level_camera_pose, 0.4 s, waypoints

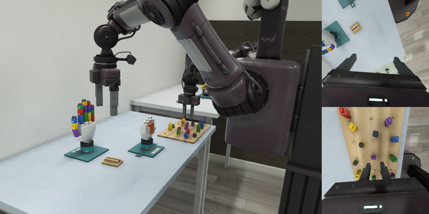R 166 380 1335, 0 100 0, 92 0 -40, 28. L -160 196 760, 0 100 0, 54 0 -84, 110. Base. Camera 466, 1 24 97, 100 -5 0
R541595584500600500592500460028 L460549440500600500554500416110 B500500500

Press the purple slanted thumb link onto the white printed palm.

R541597586500600500592500460028 B500501500
